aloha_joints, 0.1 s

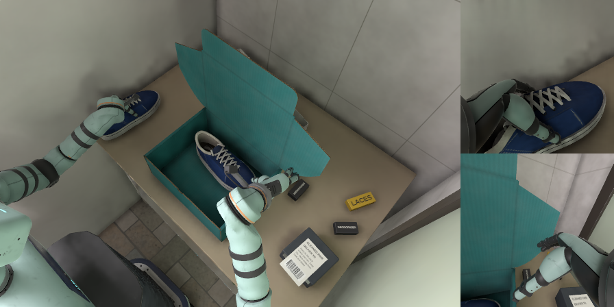R joints 49 39 -14 117 59 -115 122, 586 -209 259, 45 38 -81, 78 -62 14, 81, tips 13 -10 103, 18 89 104, 3 90 105. L joints 28 27 -1 100 30 -122 139, 548 401 56, 42 -2 -91, -4 -100 0, 78, tips 13 7 104, 18 -84 105, 3 -85 105. Torso joints 233. Base. Camera 252 -346 990, 37 31 -87, 65 -76 1
[0.491, 0.470, -0.023, 1.737, 0.522, -2.121, 2.429, 0.97, 0.013, 0.007, 0.104, 0.018, -0.084, 0.105, 0.003, -0.085, 0.105, 0.852, 0.688, -0.237, 2.033, 1.028, -2.009, 2.123, 1.00, 0.013, -0.010, 0.103, 0.018, 0.089, 0.104, 0.003, 0.090, 0.105, 0.233, 0.000, 0.000, 0.000]

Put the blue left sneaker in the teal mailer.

[0.500, 0.464, -0.015, 1.741, 0.527, -2.138, 2.425, 0.79, 0.015, -0.043, 0.101, 0.017, -0.049, 0.103, 0.004, -0.066, 0.104, 0.853, 0.689, -0.237, 2.033, 1.029, -2.009, 2.123, 1.00, 0.013, -0.010, 0.103, 0.018, 0.089, 0.104, 0.003, 0.090, 0.105, 0.233, 0.000, 0.000, 0.000]
